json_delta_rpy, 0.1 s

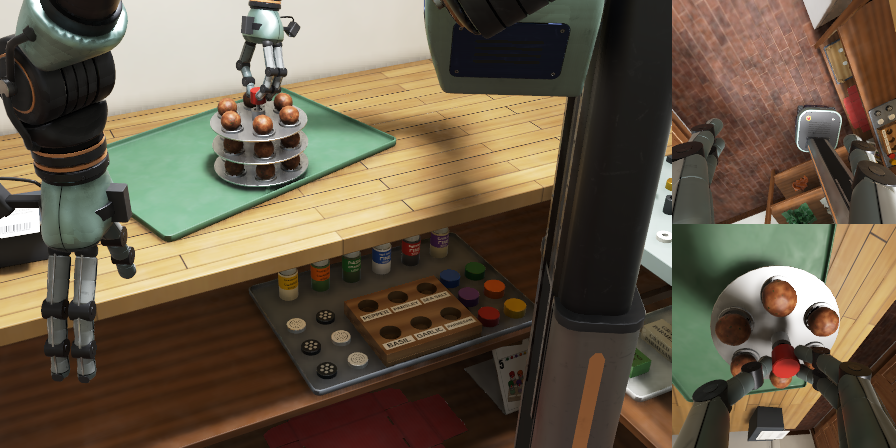R 426 -469 1027, 8 30 -95, -77 62 13, 22, tips 0 -20 145, 12 19 147, -12 19 146. L 419 366 1153, 0 0 -100, 0 -100 0, 126, tips 0 75 145, 12 -74 147, -12 -74 147. Base. Camera 143 951 1620, 8 -85 -52, -100 -9 -1

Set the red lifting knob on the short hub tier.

{"right": {"position": {"x": -1.3, "y": 0.2, "z": -1.8}, "grip": 0.06}}
